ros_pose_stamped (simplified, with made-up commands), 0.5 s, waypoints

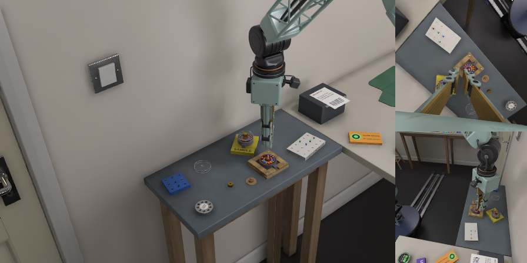R 915 -161 84, 0 0 -100, -63 78 0, 12. Camera 70 636 990, 67 -43 -60, -58 -81 -7
pose: {position: {x: 0.9147, y: -0.1607, z: 0.0836}, orientation: {x: -0.334, y: 0.943, z: 0.000, w: 0.000}}
gripper: {position: 0.0120}

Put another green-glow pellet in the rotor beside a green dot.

pose: {position: {x: 0.9112, y: -0.2686, z: 0.0781}, orientation: {x: -0.315, y: 0.949, z: 0.000, w: -0.001}}
